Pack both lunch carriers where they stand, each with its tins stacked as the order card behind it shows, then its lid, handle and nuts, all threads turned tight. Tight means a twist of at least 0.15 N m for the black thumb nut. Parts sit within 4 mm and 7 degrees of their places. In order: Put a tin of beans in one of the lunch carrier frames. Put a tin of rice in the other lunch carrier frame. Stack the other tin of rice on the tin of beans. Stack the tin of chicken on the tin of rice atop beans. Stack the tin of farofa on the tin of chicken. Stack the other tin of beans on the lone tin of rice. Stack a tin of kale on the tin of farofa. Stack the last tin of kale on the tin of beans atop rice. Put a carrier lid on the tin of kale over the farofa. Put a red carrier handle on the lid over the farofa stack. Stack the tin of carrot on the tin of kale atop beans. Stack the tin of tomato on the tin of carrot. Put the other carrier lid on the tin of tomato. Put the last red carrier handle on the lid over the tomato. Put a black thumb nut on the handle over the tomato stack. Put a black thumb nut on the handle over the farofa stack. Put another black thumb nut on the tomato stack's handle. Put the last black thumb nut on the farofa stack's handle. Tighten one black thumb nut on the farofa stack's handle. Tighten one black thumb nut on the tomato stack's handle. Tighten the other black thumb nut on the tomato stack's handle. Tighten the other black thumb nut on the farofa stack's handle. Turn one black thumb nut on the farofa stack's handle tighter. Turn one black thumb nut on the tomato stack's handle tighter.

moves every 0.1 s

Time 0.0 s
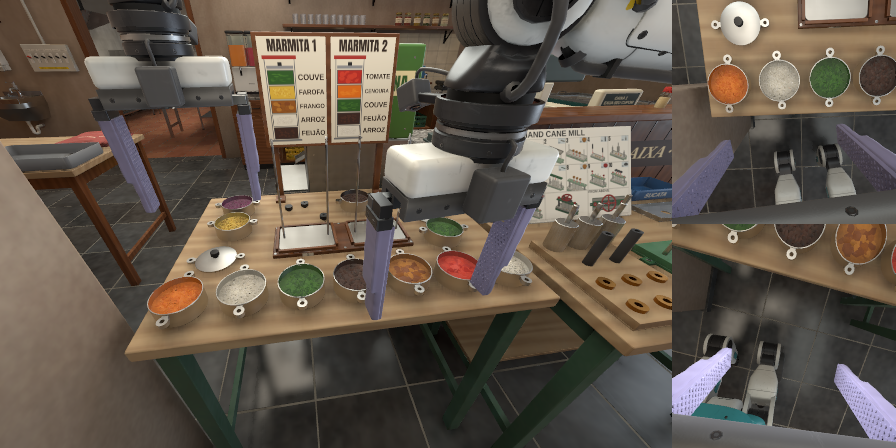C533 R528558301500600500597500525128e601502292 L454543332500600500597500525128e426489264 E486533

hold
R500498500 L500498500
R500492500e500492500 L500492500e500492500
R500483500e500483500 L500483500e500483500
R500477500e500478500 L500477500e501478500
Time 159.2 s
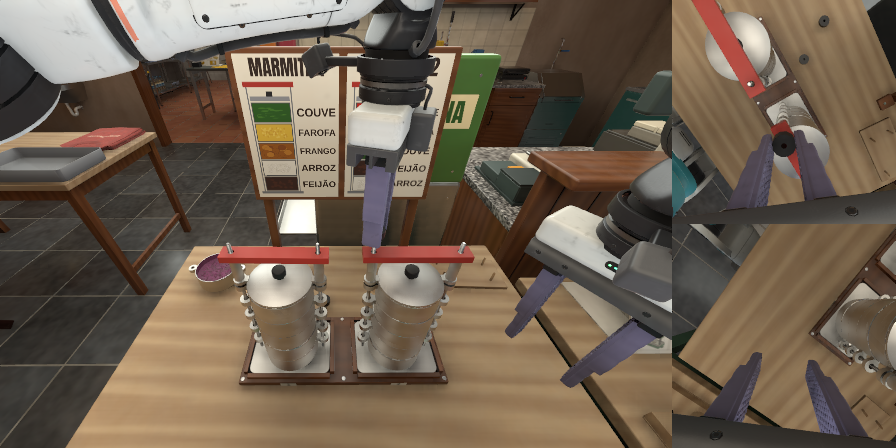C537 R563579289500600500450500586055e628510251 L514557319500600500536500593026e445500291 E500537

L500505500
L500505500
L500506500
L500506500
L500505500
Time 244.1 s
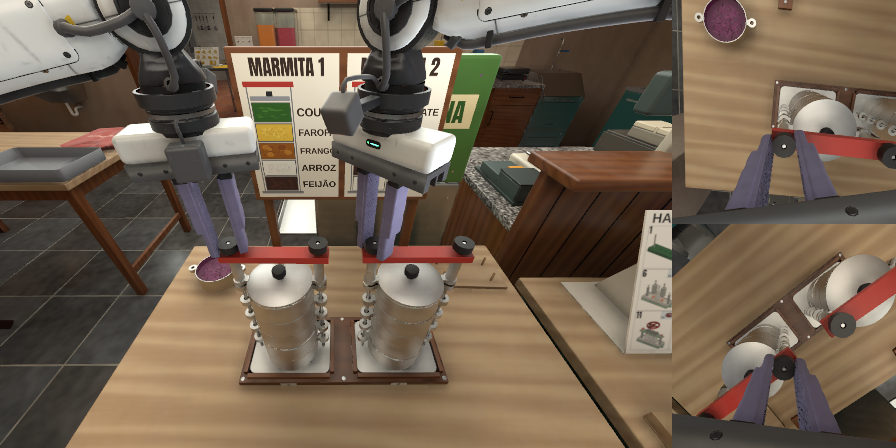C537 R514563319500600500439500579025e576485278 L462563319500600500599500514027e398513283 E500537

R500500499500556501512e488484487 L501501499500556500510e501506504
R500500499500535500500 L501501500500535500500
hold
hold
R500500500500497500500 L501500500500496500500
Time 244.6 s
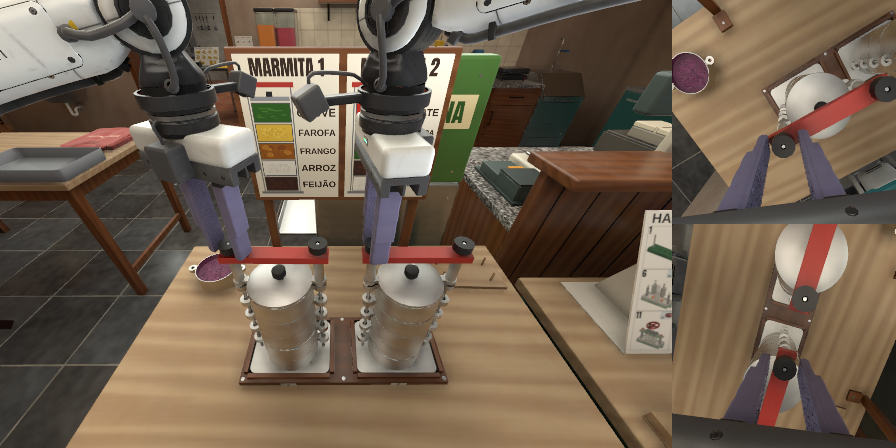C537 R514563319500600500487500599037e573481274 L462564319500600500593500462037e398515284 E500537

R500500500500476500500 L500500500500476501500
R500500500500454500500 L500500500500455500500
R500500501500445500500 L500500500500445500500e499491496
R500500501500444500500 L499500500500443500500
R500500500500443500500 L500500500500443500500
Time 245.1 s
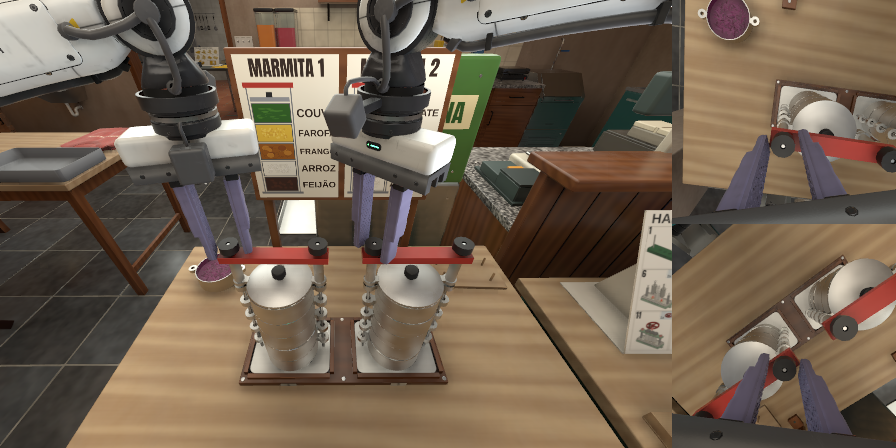C537 R514564319500600500421500561037e578487280 L462564319500600500592500539037e398512283 E500537

R500500500500443500500 L500500500500443500500e500490495
R500500500500443500500 L500500500500443500500
R500500500500443500500e505513508 L500499500500443500500
R500500500500443500500 L500500500500443499500
R500500500500443500500 L500500500500443499500e500490494
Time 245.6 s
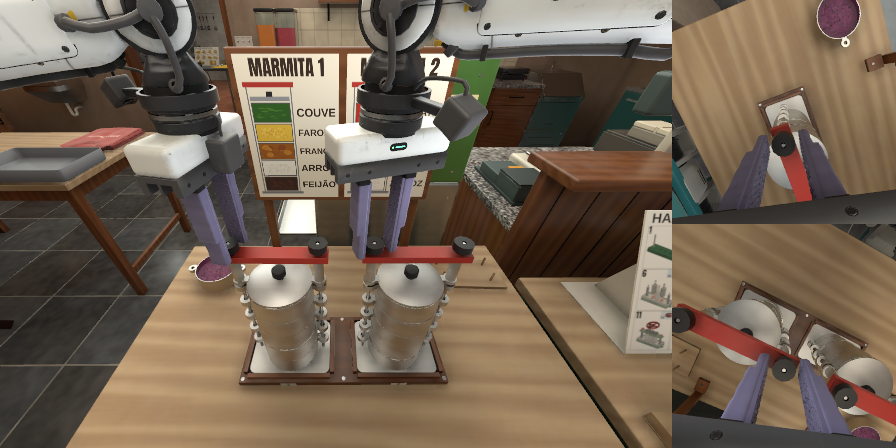C537 R514563319500600500409500459037e581495285 L462564319500600500510500600037e398507281 E500537

R500500500500443500500 L500500500500443500500
R500501500500443500500 L500499500500443500500
R500501500500443500500e502510506 L500500500500443500500e502489495
R500500500500443500500 L500500500500443500500
R500500500500443500500 L500500499500443500500
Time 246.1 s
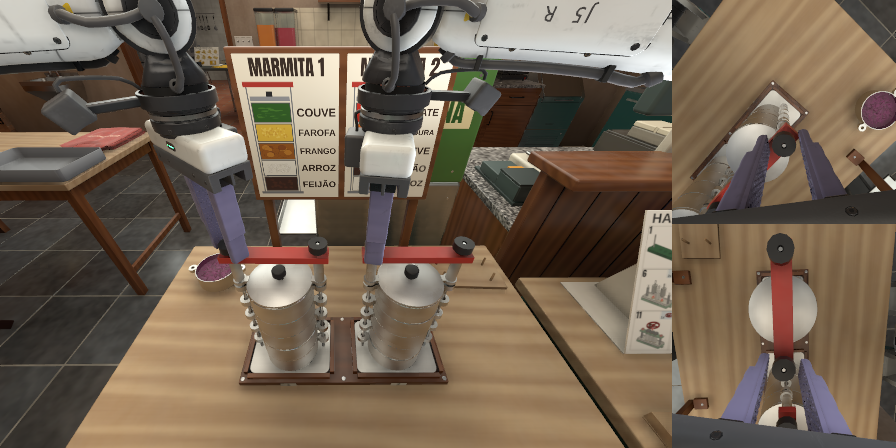C537 R514563319500600500493500400037e583502289 L462563319500600500417500555037e400501278 E500537

R500500500500443500500 L500500500500443500500e503488494
R500500500500444500500 L500500500500443500500
R500500500500444500500 L500500500500443500500
R500500500500443500500e500509504 L500500500500443500500e506487493
R500500500500447500475 L500500500500447500475
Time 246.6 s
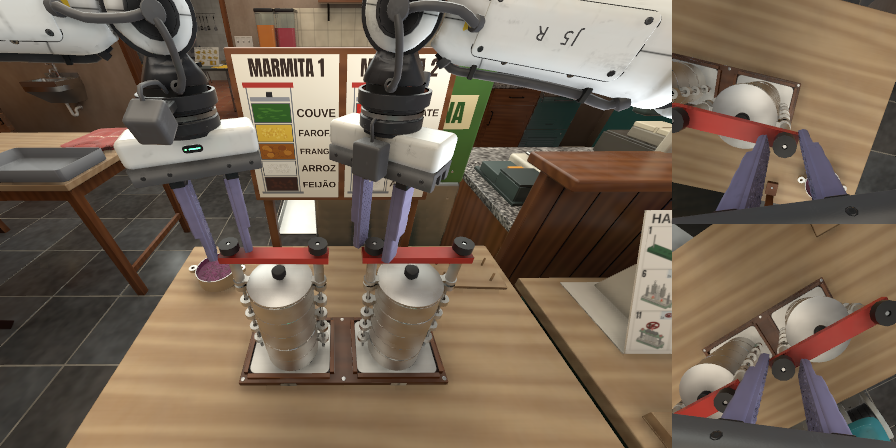C537 R514563319500600500585500447037e583508292 L462564319500600500412500453037e401495274 E500537

R500500500501467500500 L500499500500467500500
R500500500500488499500 L500500500500488500500
hold
R500500500500500500500
hold
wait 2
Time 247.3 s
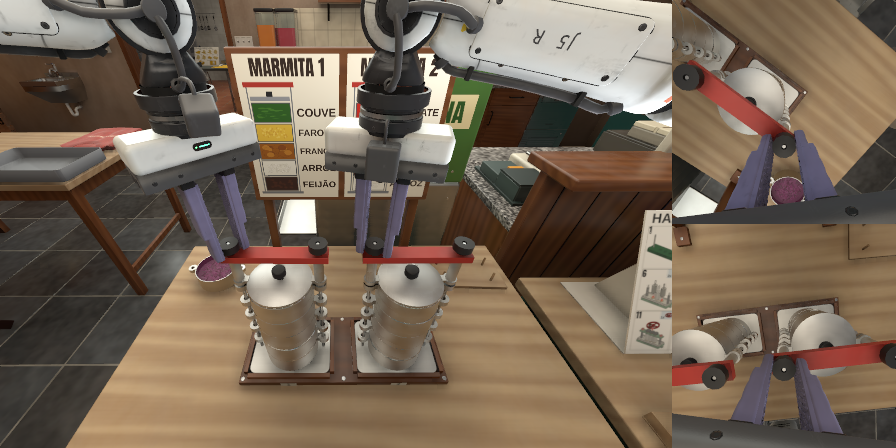C537 R514563319500600500597500474027e583510292 L462563319500600500430500429027e402493273 E500537

R500500500500525500500 L500500500500525500500
R500500500500550500500 L500500500500550500500
R500500500500559500500e501487494 L500500501500560500500e496512507
R500500501500559501500 L500501501500560500500
R501501501500560501500 L501501500500560500500
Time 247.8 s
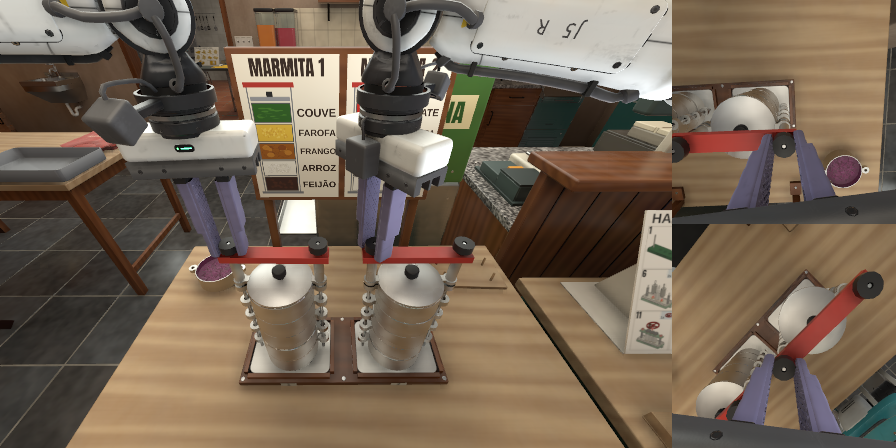C537 R514563319500600500549500413025e583506291 L462563319500600500400500501025e400498276 E500537

R501501500500561500500e500487493 L501501500500560500500
R500501500500561500500 L501501500500561500500
R500501500500562500500 L501501500500561500500e498510505
R501500500500562500500 L501501500500562500500
R501500499500561500500 L500501500500562500500
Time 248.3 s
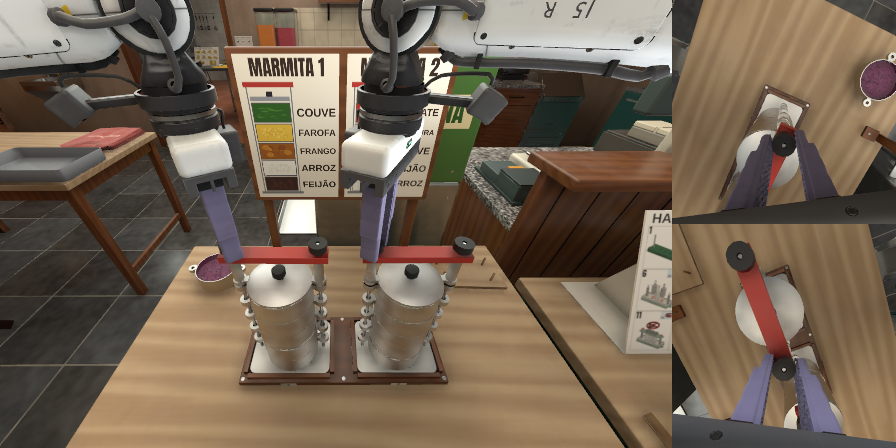C537 R514563319500600500442500418026e582499287 L462563319500600500456500590028e399504279 E500537

R500500500500560501500e497485491 L500501500500561500500
R500500500500561501500 L500501500500561501500e500508504
R500500500500561500500 L500500500500561500500
R500500500500560500500 L500500500500561500500
R500500501500560501500 L500500500500561500500e499509504
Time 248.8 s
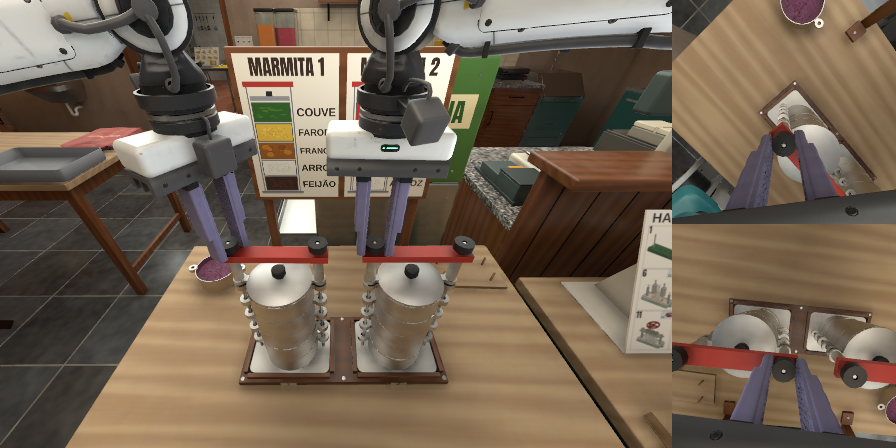C537 R514563319500600500401500515028e580491282 L462563319500600500563499578026e398510282 E500537

R500500500500557501500 L500501500500556501500
R500500500500536500500 L501501500500536500500
R500500500499514500500 L501501500499514500500
hold
hold
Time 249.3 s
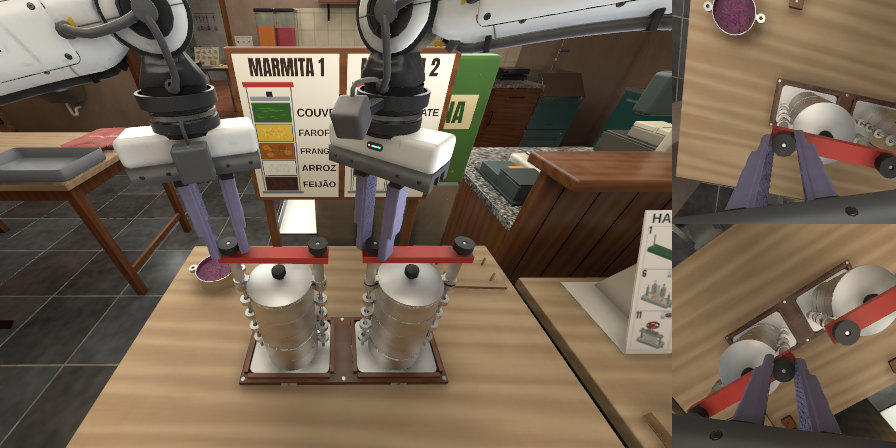C537 R514564319500600500423500564025e578488280 L462564319500600500594500535027e398512283 E500537

R501500500500522500500e496492494 L500501501500521500500
R501500500500542500500 L501501501500542500500
R501500500500551500500 L501500501500550500500
R501500500500548500500 L501500500500547500500e501504502
R501500500500530500500 L501500500500530500500
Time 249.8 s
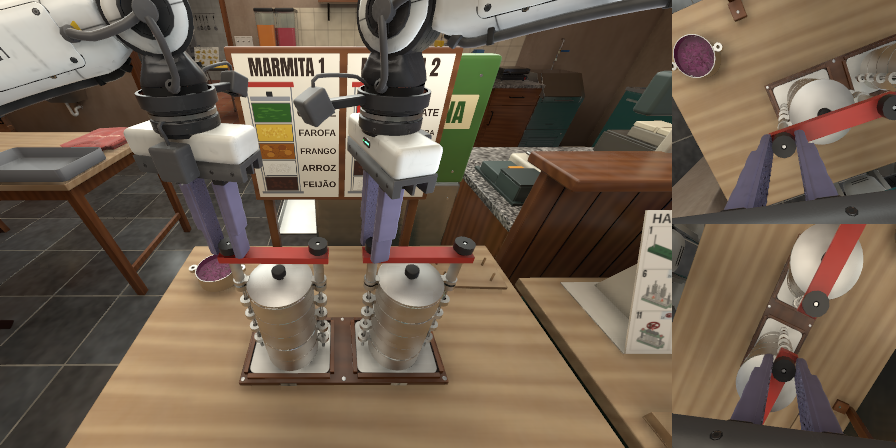C537 R514564319500600500478500598026e574482276 L462564319500600500596500471028e398515284 E500537

R500500500500511500500
R500500500500503500500
hold
R500500500500501500515
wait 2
L501500500501501500500
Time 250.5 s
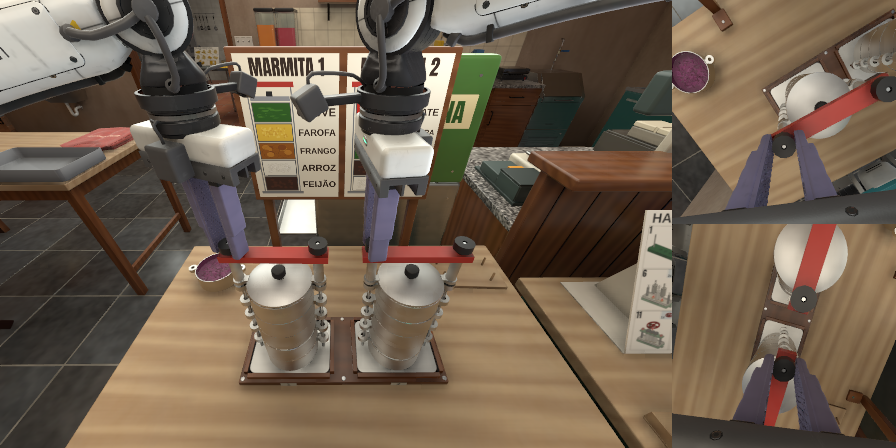C537 R514563319500600500487500599025e574482275 L462563319500600499593500462027e398515284 E500537

hold
hold
R501498500
R501491500
R500483500500498500500
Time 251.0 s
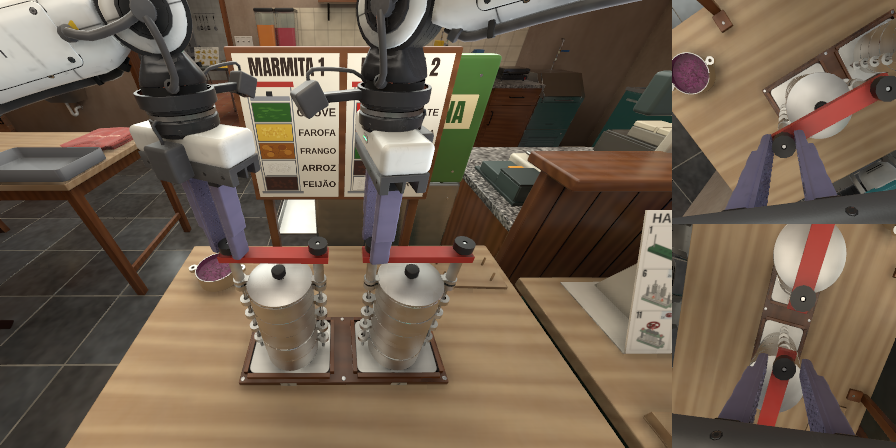C537 R514562319500600500488500599040e574481275 L462563319500600500592500462027e398515284 E500537

R501479499500483500500
R502479499500466500500 L501500500500501500513
R505483500500455500500
R508487501500449500500e512508505 L501499500
R510491500500447500500 L501491500
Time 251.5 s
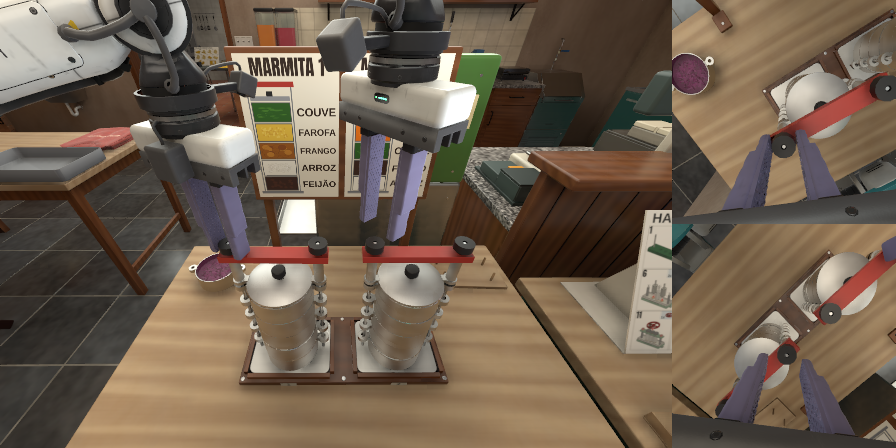C537 R516552319500600500431500572040e578484276 L462563319500600500592500461039e398515284 E500537

R512493500500446500500 L500483500500497500500e504485497
R513497500500446500500 L500479499500483500500e505477493
R512500500500447500500 L501479500500467501500e506479494
R512501500500447499500 L504482500500455500500e507483496
R512502500500446499500 L507486500500450500500e508484497
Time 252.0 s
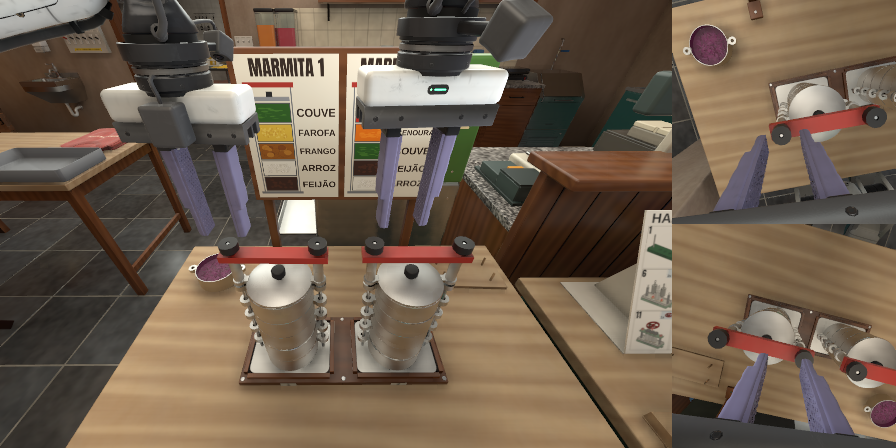C537 R523550319500600500402500479040e586491280 L463553319500600500600500504040e401506281 E500537

R511503500500446500500 L509491500500448500500e510485497
R511503500500446500500 L512494500500447500500e510486497
R511502500500447500500 L513497500500447500500e510487498
R511502500500447500500 L512499500500447500500e510487498
R511504500500446500500 L512501500500447500500e510488497
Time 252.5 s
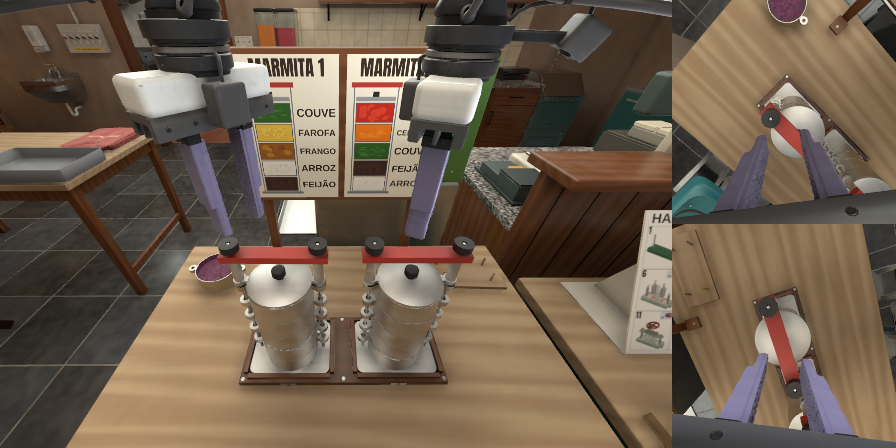C537 R529552319499600500466500406040e593499282 L469551319499600500551500586040e407498280 E500537

R512504500500446499500 L512501500500447499500e510488496
R512503500500446499500 L512502500500447500500e510488496
R511503499500447500500 L511502500500447500500e510487496
R511503499500447500500 L511503500501447500500e510487495
R512503500500446499500e509506498 L511503500501447500500e511488495
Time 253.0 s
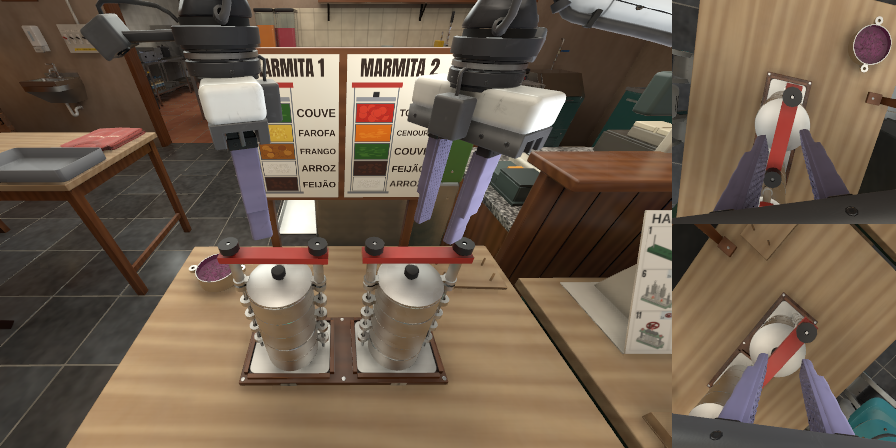C537 R535554319499600500562501421040e599506283 L475552319500600500455500589040e413491278 E500537

R513503500500446499500e509502495 L511503500500447500500e511492497
R514502500500446500500e510503495 L511503500500447499500
R515502500500446500500e511502493 L512503500500447500500
R515502500500448499500e510503494 L512503499500447500500
R514501500500457499500e509506496 L512503499500447500500
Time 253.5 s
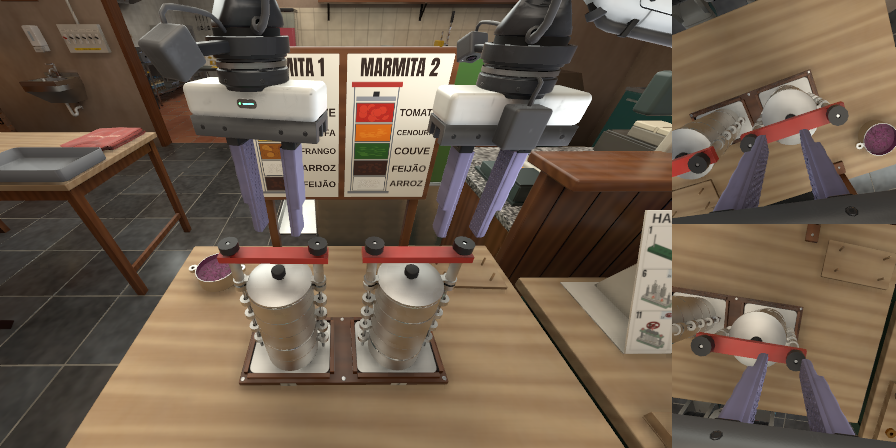C537 R543555319500600500599500511040e604508280 L482553319500600500400500509040e420485276 E500537

R511501500500468500500 L512502500500447500500
R507500500500482500500 L513502501500447500500
L514503500500447500500
L514502500501447500500
L515502500501449500500
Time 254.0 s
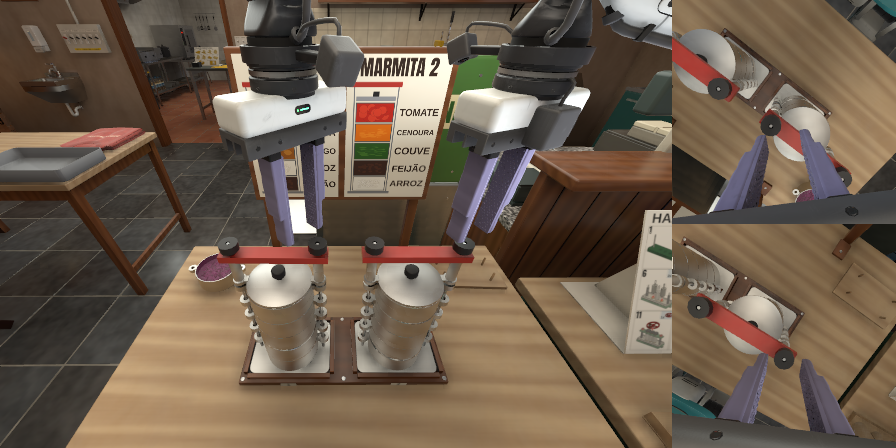C537 R546555319500600500591500540040e607510280 L489555319500600500439500421040e431479272 E500537

R500500500500500500500 L514501500500457500500e518495496
L511501500499468500500e509502503
L506500500500483500500e502503505
L502500500500494500500
hold
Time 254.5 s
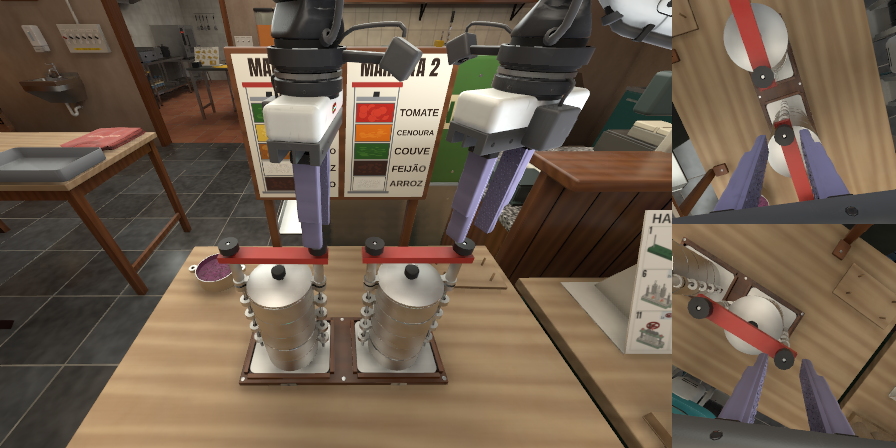C537 R546555319500600500591500540040e607510280 L494555319500600500484500401040e436478272 E500537

hold
R500507500500491500500 L500504500500494500500
R500514500500484500500 L500507500500486500500
R500518501500487500500 L500511500500479500500
R500518501500493500500 L500513500500476500500
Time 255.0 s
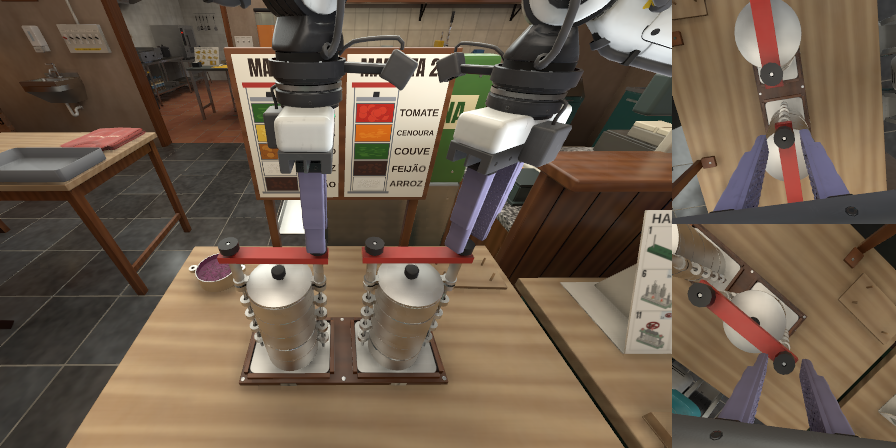C537 R546560319500600500584500554040e607513280 L494558319500600500503500400040e437478271 E500537

R500512500500497500500 L500514499500484500500
R500504500500499500480 L500513499500494500481
R500500500 L500509500
R500500500
R500501500
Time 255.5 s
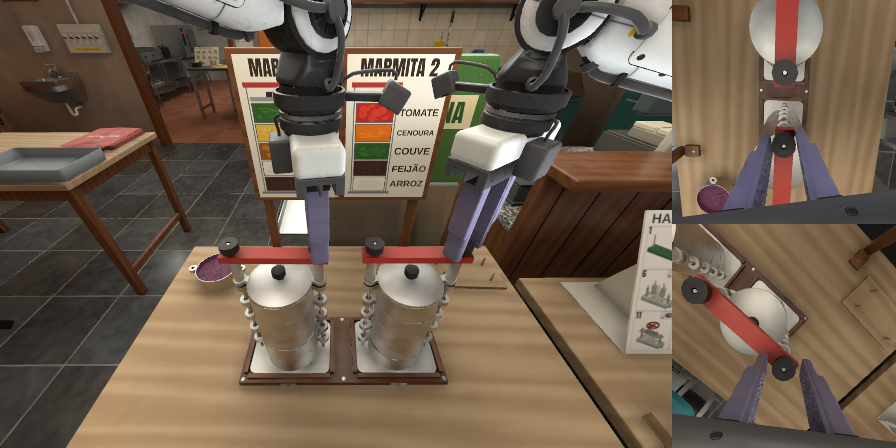C537 R546563319500600500582500557032e608515281 L494563319500600500518500402027e438478272 E500537

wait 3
L500500500500500500490
R500501500500500500490
hold
hold
R500501500500523500500 L500500500500524500500
R500501500500547500500e500492496 L500500500500547500500
R500501500500556500500 L500500500500555500500
